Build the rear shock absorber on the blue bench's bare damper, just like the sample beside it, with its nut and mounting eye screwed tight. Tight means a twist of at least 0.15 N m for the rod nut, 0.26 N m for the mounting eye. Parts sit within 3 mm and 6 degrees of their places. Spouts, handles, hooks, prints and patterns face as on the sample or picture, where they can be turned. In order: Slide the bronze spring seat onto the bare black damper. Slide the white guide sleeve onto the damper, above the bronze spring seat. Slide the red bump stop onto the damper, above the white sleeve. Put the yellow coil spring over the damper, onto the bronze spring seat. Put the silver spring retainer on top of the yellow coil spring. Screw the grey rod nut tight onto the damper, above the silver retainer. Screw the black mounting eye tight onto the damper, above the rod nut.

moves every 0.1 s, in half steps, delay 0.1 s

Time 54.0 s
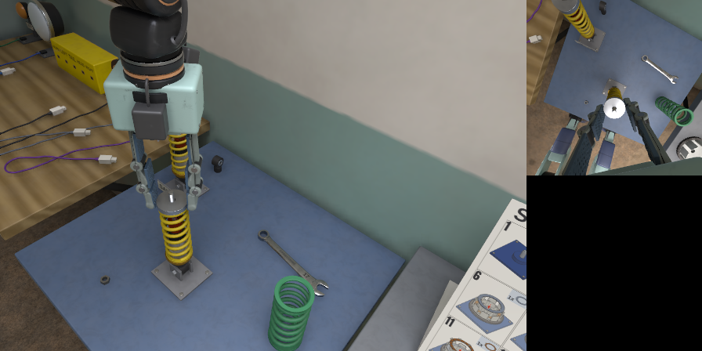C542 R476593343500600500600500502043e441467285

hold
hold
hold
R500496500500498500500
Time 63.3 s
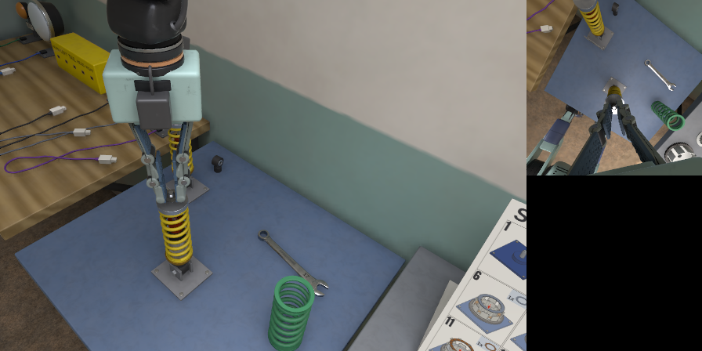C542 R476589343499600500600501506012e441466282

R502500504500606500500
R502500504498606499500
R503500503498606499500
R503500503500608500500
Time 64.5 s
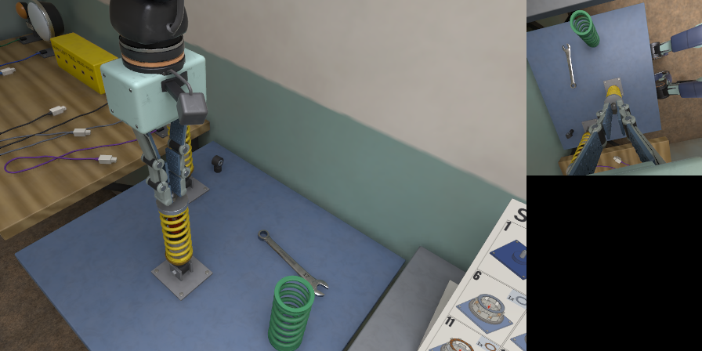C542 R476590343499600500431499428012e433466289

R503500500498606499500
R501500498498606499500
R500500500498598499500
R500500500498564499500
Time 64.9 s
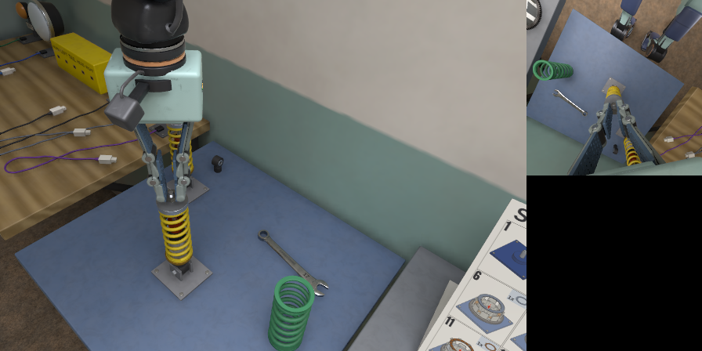C542 R476590343499600500400499497012e430466292

hold
hold
hold
R500500500500500500512
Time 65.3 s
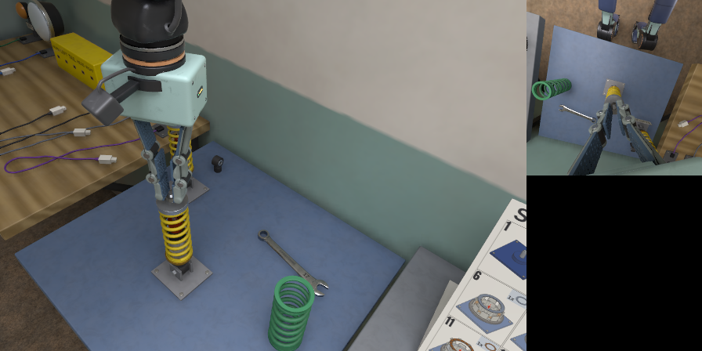C542 R476590343499600499401499516012e429466293

hold
hold
hold
R500502500501476498500
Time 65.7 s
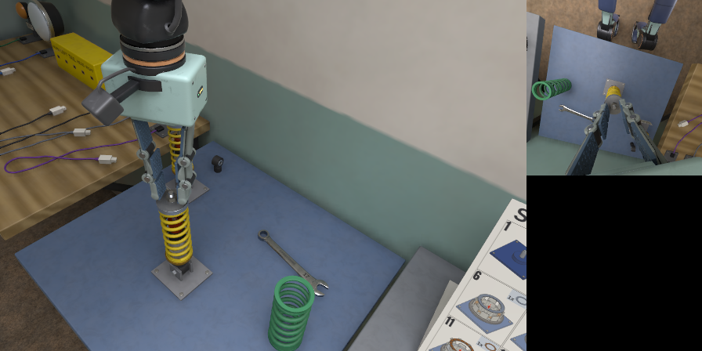C542 R476589343499600500401499516024e429466293

R500502500501434498500
R500500500500402500500
R500498500500394500500
R500500500502392501500
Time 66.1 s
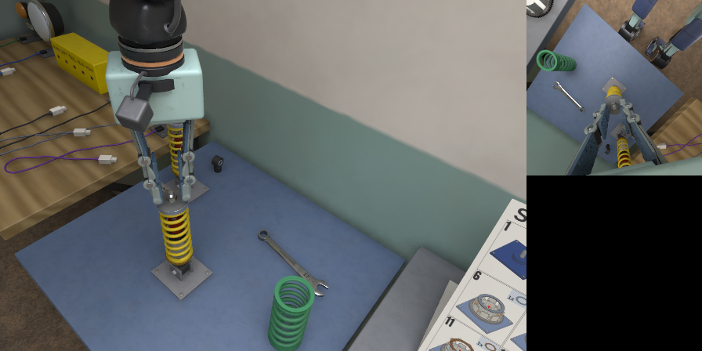C542 R476590343499600500406499465024e430466291

R500500500502392501500
R500500500500390500500
R500500500500392500500
R500500500500392500500e520500485
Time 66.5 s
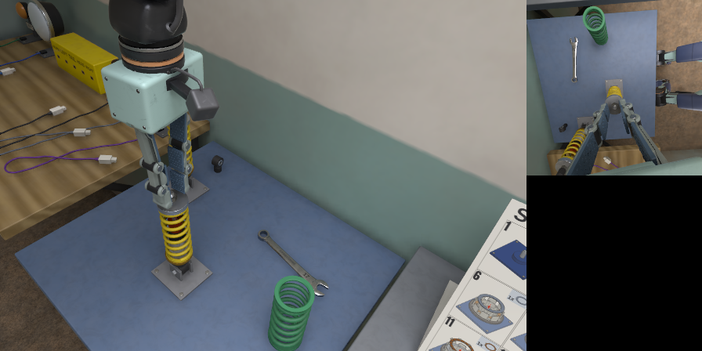C542 R476590343499600500461500408024e432466289

R500500500500392500500
R500500500502394501500
R498502499502394501500
R501500498500392500500
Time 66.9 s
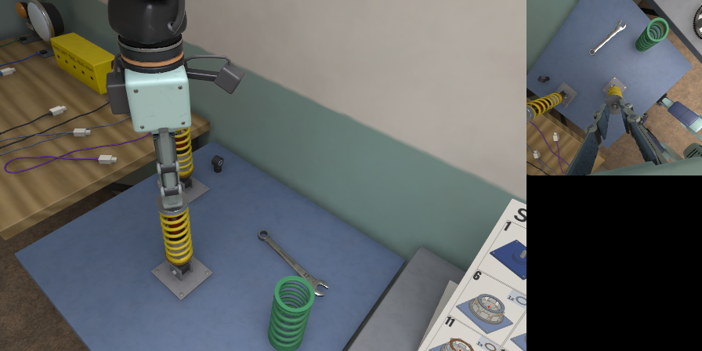C542 R476590343499600500539500408024e436466286

R500500500500392500500
R500500500500392500500
R500500500500392500500
R500500500502392501500
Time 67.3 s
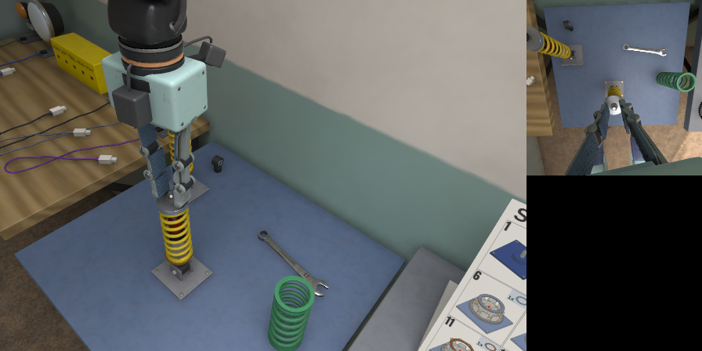C542 R476590343499600500593500464024e439466284

R500500500502392501500
R500500500500394500500
R500500500500392500500
R500500500500392500500e524506484
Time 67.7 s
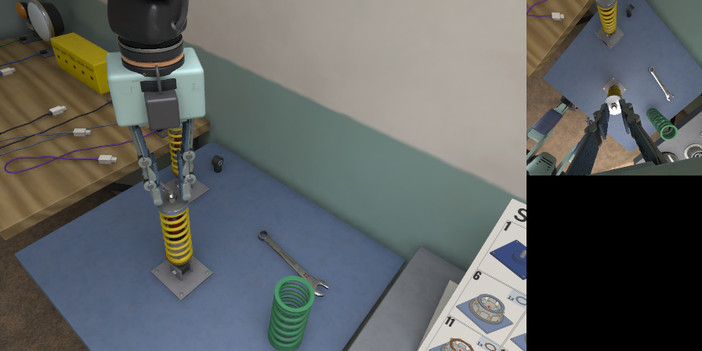C542 R476590343499600500590501543024e442467282

R500500500500392500500
R498502499502392501500
R499502502502392501500
R500500500500392500500
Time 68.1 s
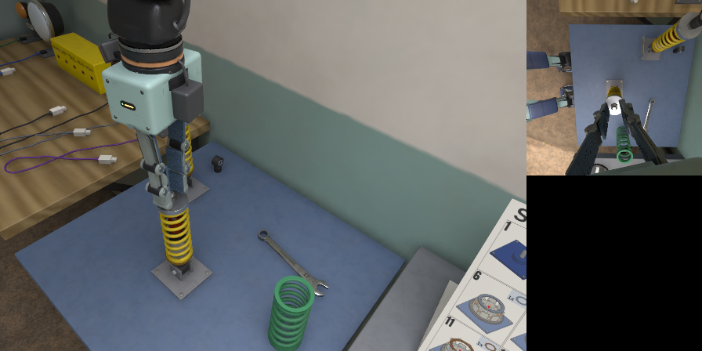C542 R476590343499600500532500595024e447468278

R500500500500392500500
R500500500500416500500
R500500500502460501500
hold
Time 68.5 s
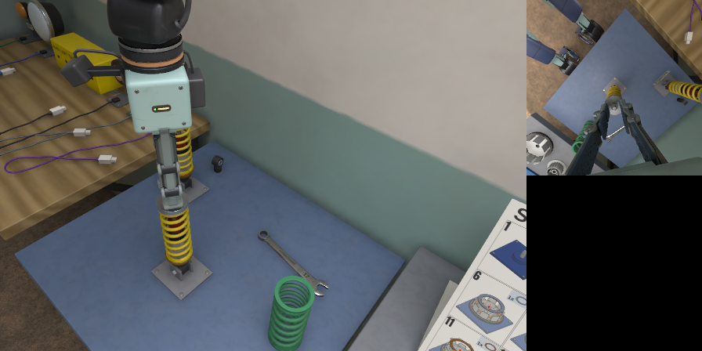C542 R476590343499600500466500594024e452470275

R500500500500500500500
R500500500
R500500500500502500485
hold
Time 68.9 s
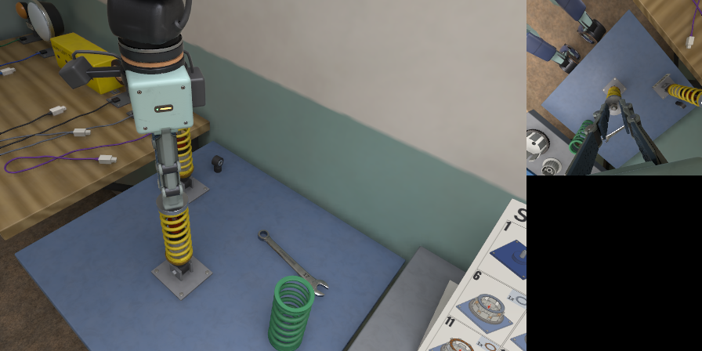C542 R476590343499600500464500593024e452470275

R500500500500500500500
hold
hold
hold
R500500500500524500500
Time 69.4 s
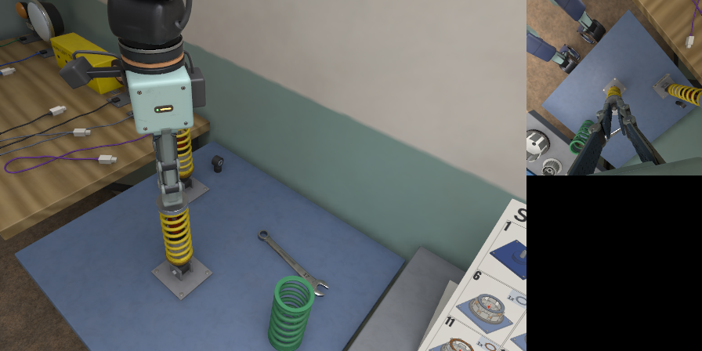C542 R476590343499600500465500594013e452470275

R500500500500566500500
R500500500498596499500
R500500500498606499500
R500500500498608499500
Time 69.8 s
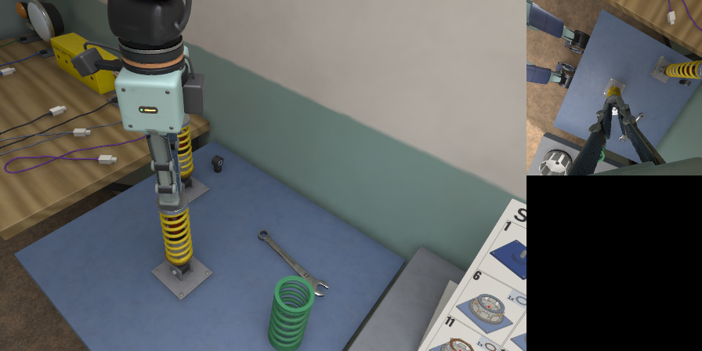C542 R476590343499600500506500600013e449468277

R500500500498608499500
R500500500498608499500
R500500500500608500500
R500500500500608500500
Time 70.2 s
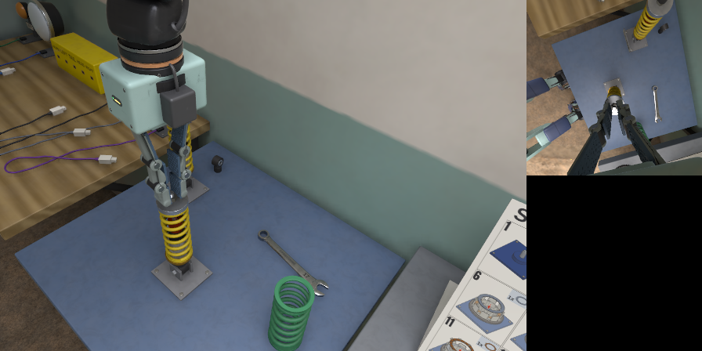C542 R476590343499600500576501565013e444467280

R500500500497606500500
R500500500499608502500
R500500500500608500500
R500500500498608499500e489498507
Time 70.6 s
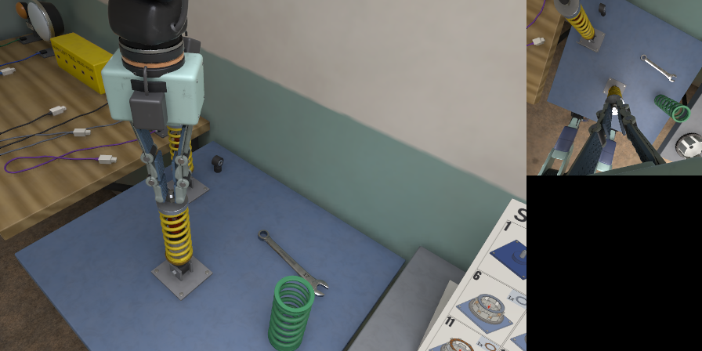C542 R476590343499600500599501490013e440466283

R500500500498608499500
R500500500500608500500
R500500500500608500500
R500500500498610499500
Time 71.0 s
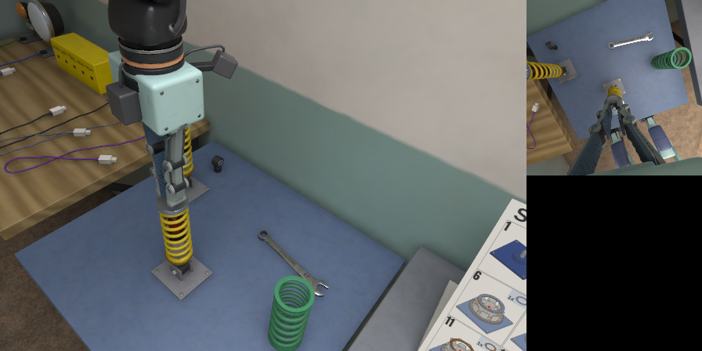C542 R476590343499600500562501422013e437466285

R500500500500608500500
R500500500500608500500
R500500500497606500500
R500500500497608500500
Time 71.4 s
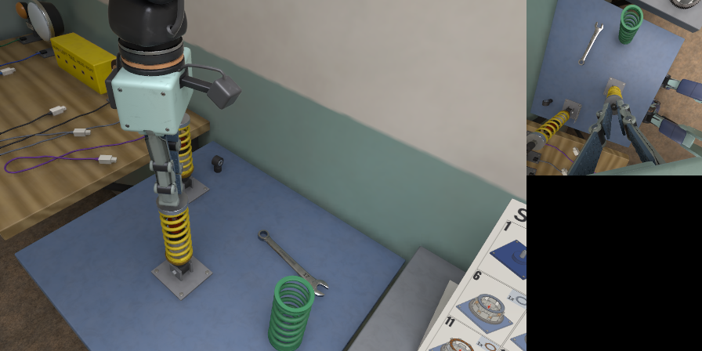C542 R476590343499600500486500401013e434466288

R500500500500608500500
R500500500500610500500
R500500500498608499500
R500500500498608499500
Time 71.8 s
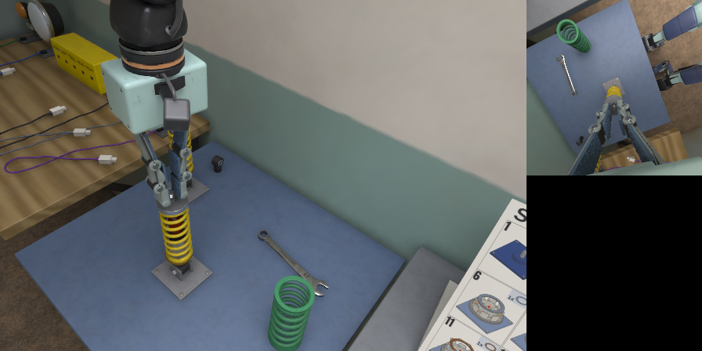C542 R476590343499600500419499442013e431466290

R501500498500606500500
R501500498500582500500
R500500500500542500500
hold
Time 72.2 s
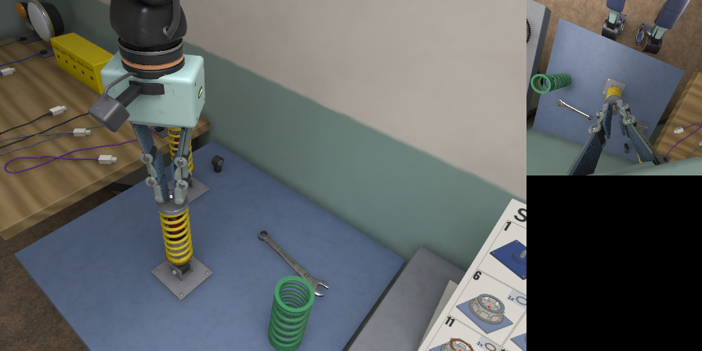C542 R476590343499600500401499511013e428466293

hold
R500500500498498499511
hold
R500500500500500500500
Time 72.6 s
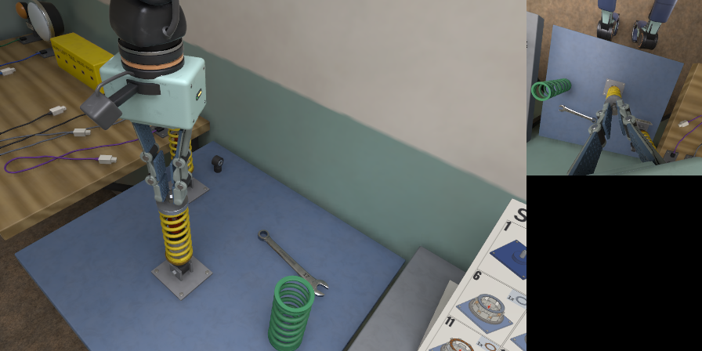C542 R476590343499600500401499516015e428466293

hold
R500500500500492500500
R500500500500454500500
R500498500500416500500
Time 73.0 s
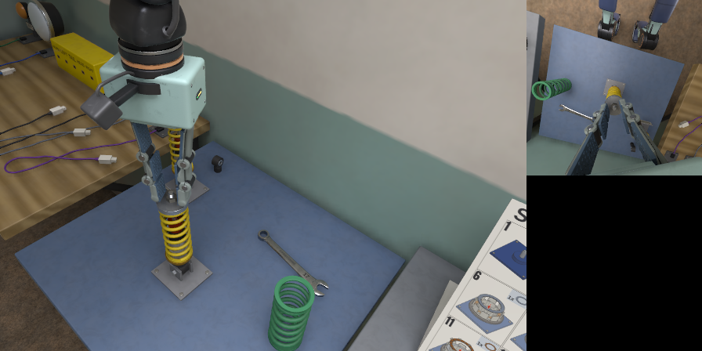C542 R476590343499600500401499514024e428466293

R500498500500396500500
R500500500500392500500e520500485
R500500500502392501500
R501500498502392501500
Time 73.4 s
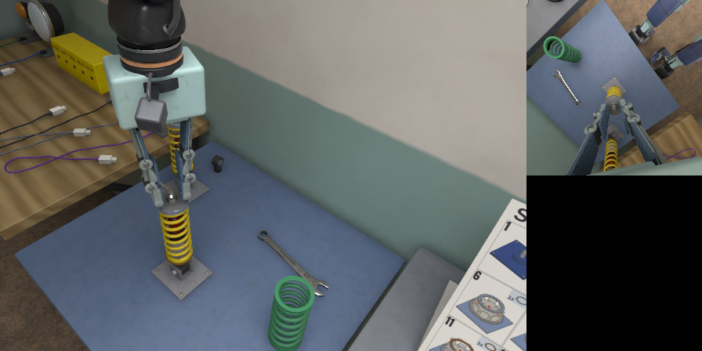C542 R476590343500600500415499447024e431465290

R500500500500392500500
R500500500500392500500
R500500500500392500500
R500500500500392500500
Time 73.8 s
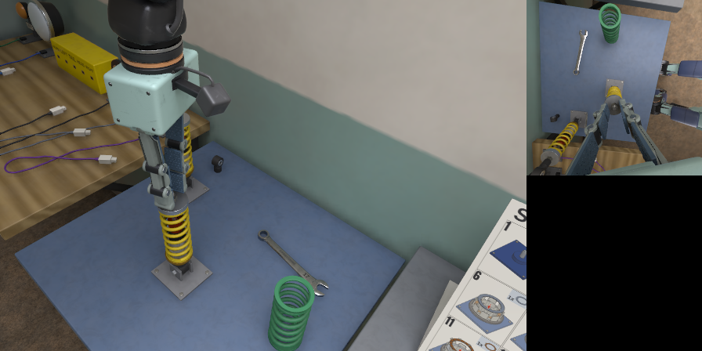C542 R476590343499600500480500402024e434465288

R499500502500392500500
R499500502502392501500
R500500500502392501500
R501500498500394500500
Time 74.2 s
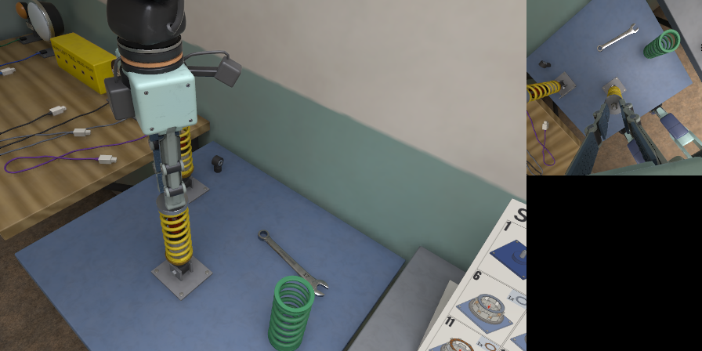C542 R476590343499600500557500418024e437466286

R500500500500394500500
R499500502500392500500
R500500500500392500500e521504484
R500500500500392500500
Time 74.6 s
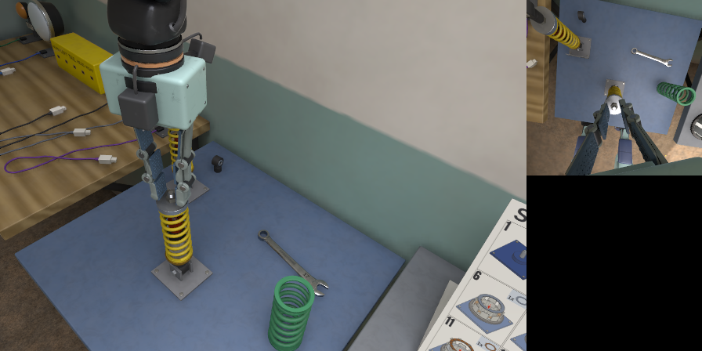C542 R476590343499600500599501484024e440466284

R500500500502392501500
R499500502502394501500
R500500500500392500500
R500500500500392500500
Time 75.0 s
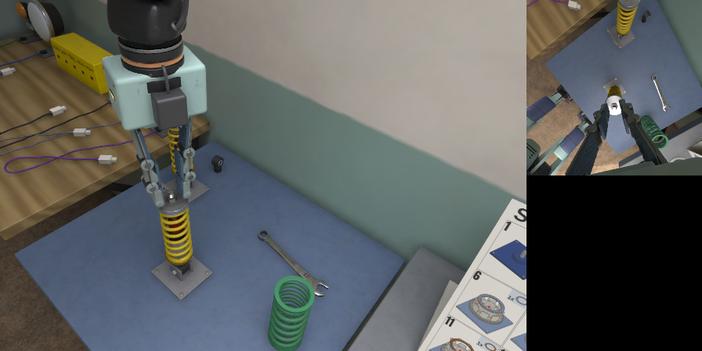C542 R476590343499600500580501560024e444467280

R500500500500392500500
R500500500502392501500
R500500500502392501500
R500500500500398500500
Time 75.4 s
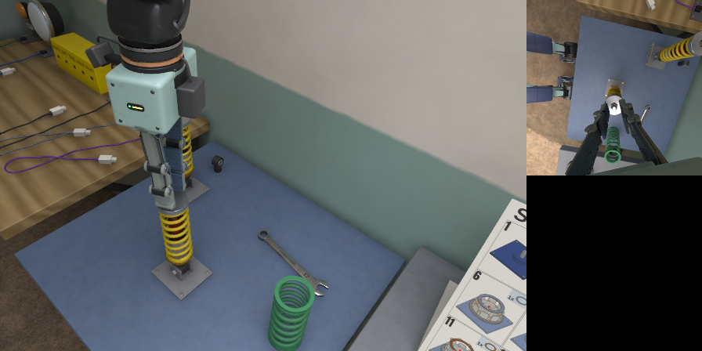C542 R476590343499600500513500599024e448468277

R500500500500438500500
R500500500500478500500
hold
R500500500500500500500
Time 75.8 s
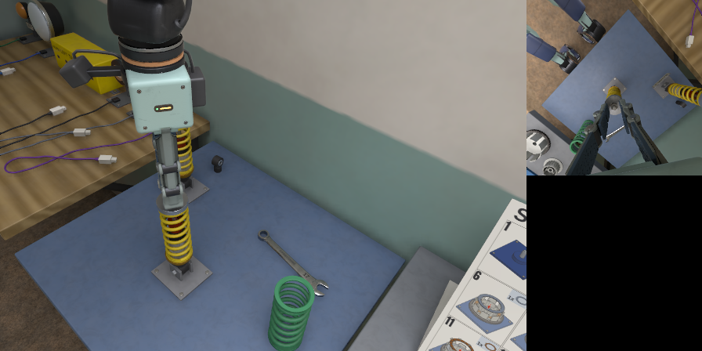C542 R476590343499600500465500594024e452470275

hold
R500500500500500500476
hold
hold
hold
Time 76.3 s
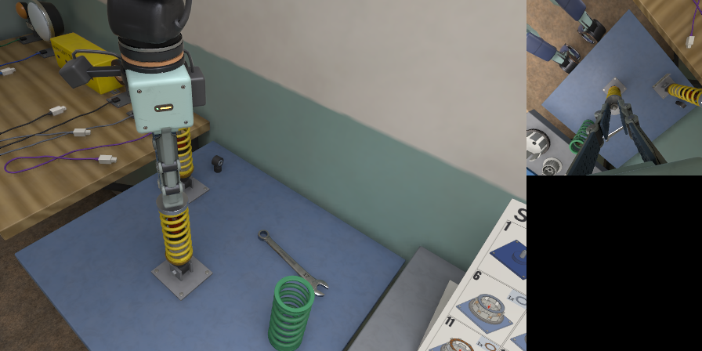C542 R476590343499600500464500593014e452470275

hold
hold
R500502500500508500500
R500502500500546500500
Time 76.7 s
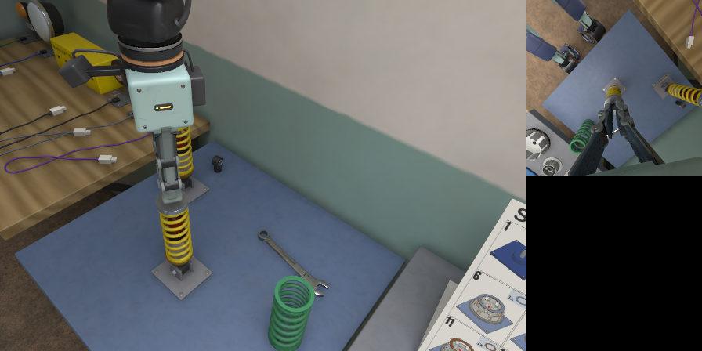C542 R476589343499600500464500593007e451470275

R500500500500498500500
hold
hold
hold
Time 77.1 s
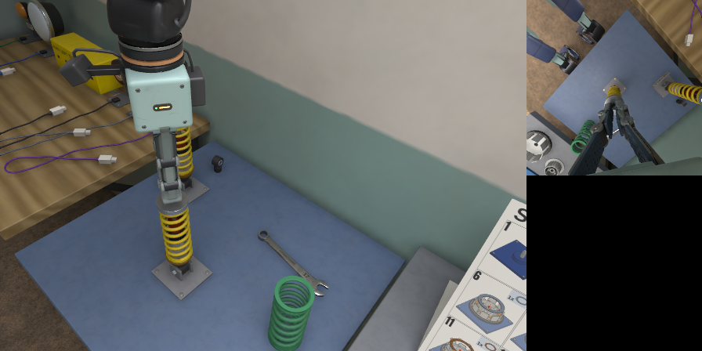C542 R476589343499600500466500594007e451469275

hold
R500500500500498500519
hold
hold
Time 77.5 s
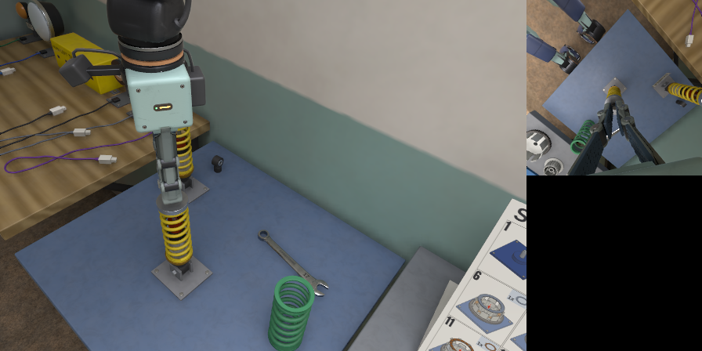C542 R476589343499600499466500594014e451469275

hold
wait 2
R500502500
R500506500
R500508500
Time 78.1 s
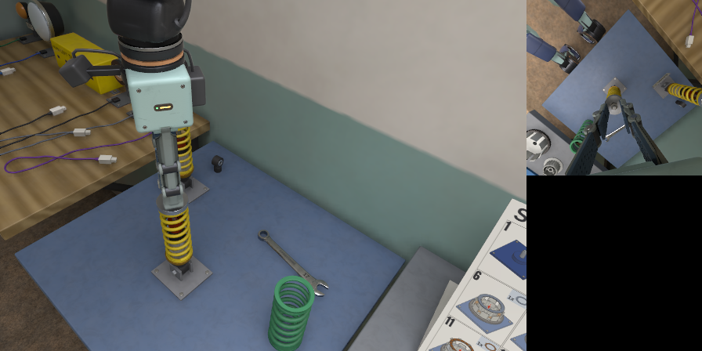C542 R476589343499600500465500594026e451469275

hold
R500502500
R500502500501500498500
R500504500
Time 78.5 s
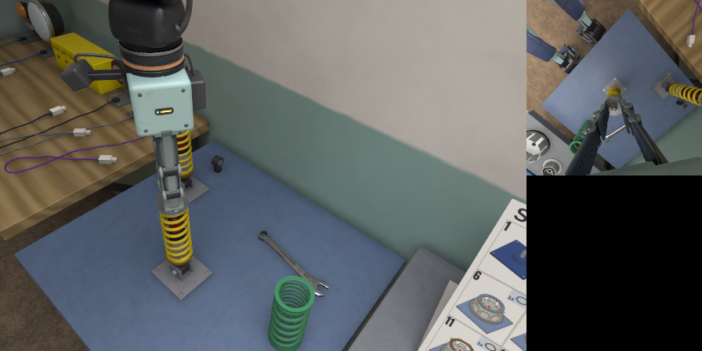C542 R476591343499600500465500594026e452470276

hold
R500502500
R500504500
hold
R500500500
hold
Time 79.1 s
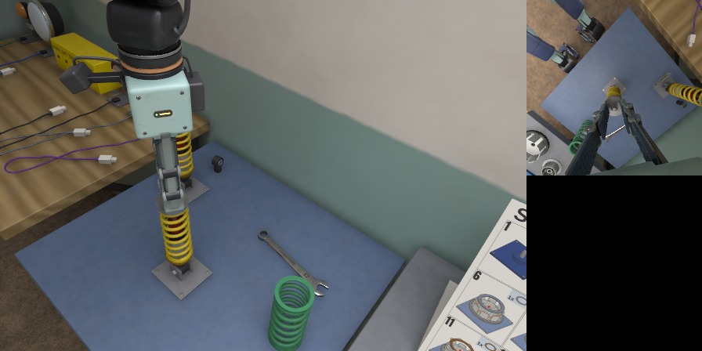C542 R476591343500600500465500594026e452470276

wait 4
R500498500
hold
R500498500
hold
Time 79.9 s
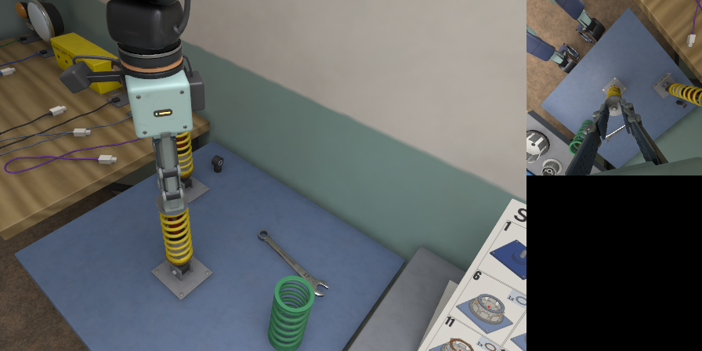C542 R476591343500600500465500594026e452470275

hold
R499500502500500500483
hold
R500500500
hold
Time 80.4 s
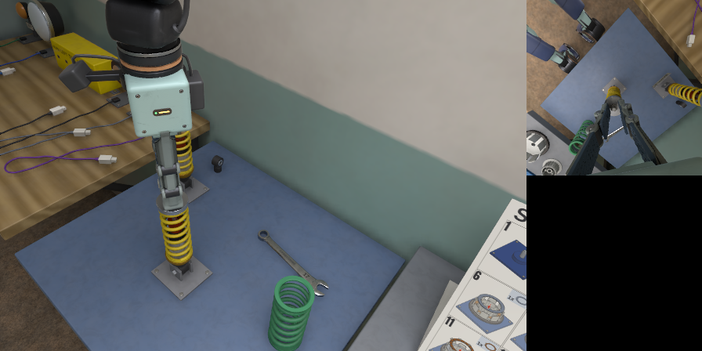C542 R475591343500600500465500594015e451470275

hold
hold
R502500501500506500495
R502500501500544500500
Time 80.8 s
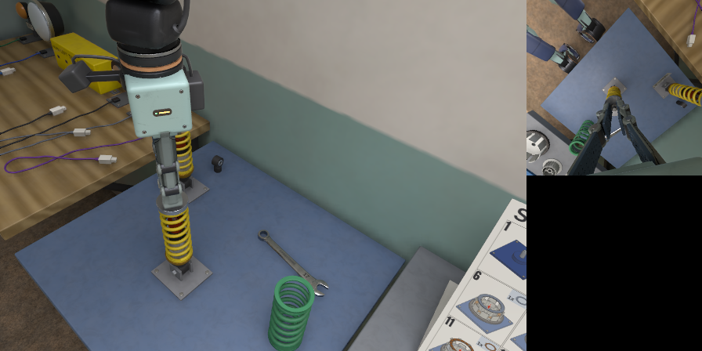C542 R476591343500600500465500594013e451470275

R502500501500586500500
R502500501500604500500
R502500501500608500500
R500500500500608500500
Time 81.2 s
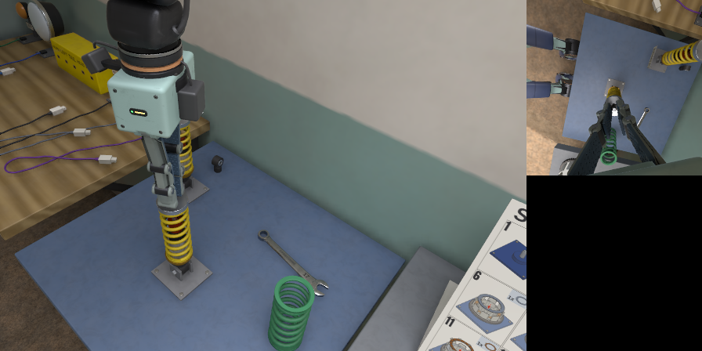C542 R476591343499600500526500597013e448468278

R500500500500608500500
R500500500500608500500
R500500500500608500500
R500500500500608500500
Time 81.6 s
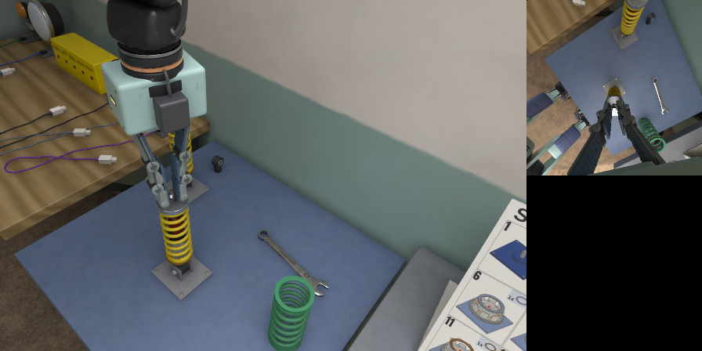C542 R476591343500600500588500548013e443467281

R500500500499608502500
R500500500499608502500
R500500500500608500500
R500500500500606500500
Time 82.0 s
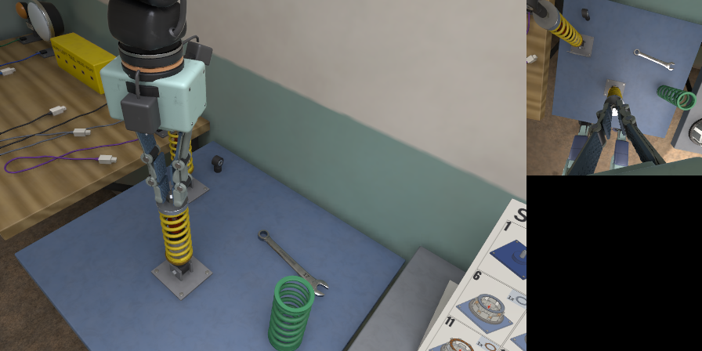C542 R476591343499600500595501470013e439466284

R500500500500606500500
R500500500500608500500
R500500500499608502500
R500500500499608502500
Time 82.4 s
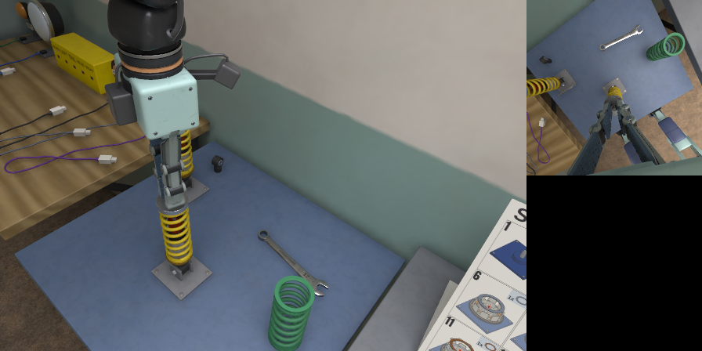C542 R476591343500600500545500411013e436466287

R500500500500608500500
R500500500500608500500
R500500500500608500500
R500500500500606500500e492500506
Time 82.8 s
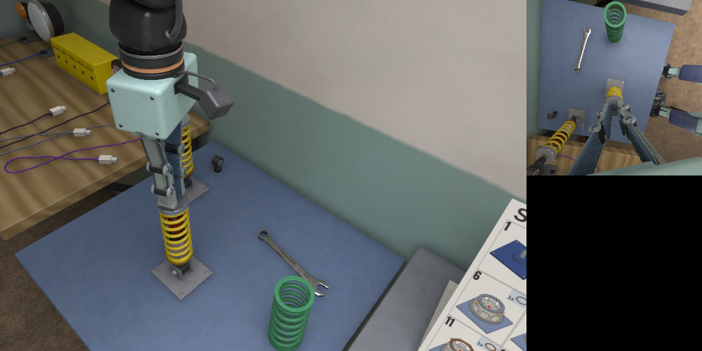C542 R476591343499600500466500406013e433466289

R500500500499608502500
R502500501499608502500
R502500501500608500500
R502500501498608499500
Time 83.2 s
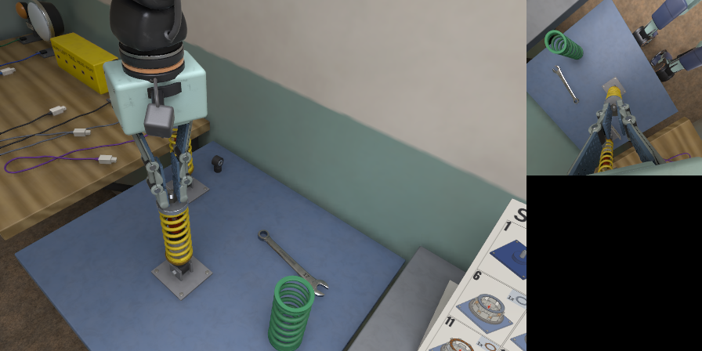C542 R476591343499600500409499458013e431466291

R502500501500602500500
R502498501500564500500
hold
hold
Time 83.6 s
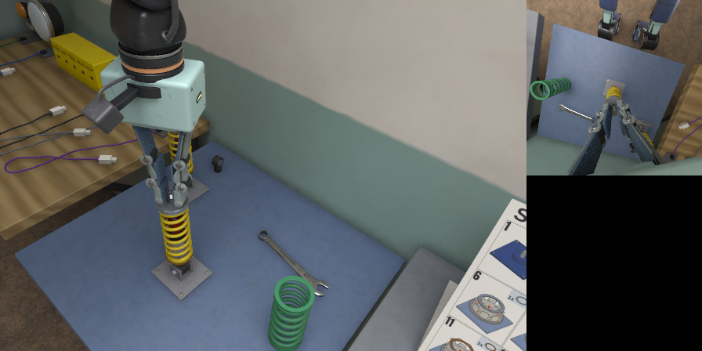C542 R476591343499600500401499516013e428466294

hold
R502498501500500500511
hold
hold
hold
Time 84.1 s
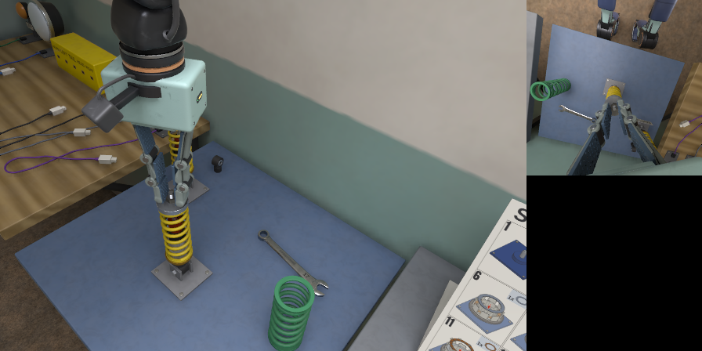C542 R476591343499600500401499517021e428466294

R498502499500474500500
R498502499500432500500
R500500500500402500500
R500498500500394500500
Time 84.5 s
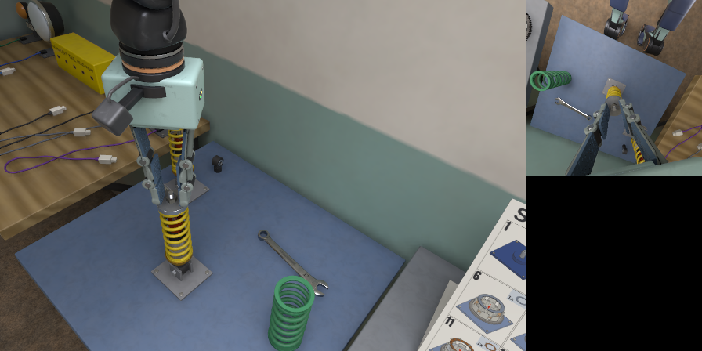C542 R476591343499600500400499493024e429466293

R500500500500394500500
R500500500500392500500
R500500500500390500500
R500500500500392500500
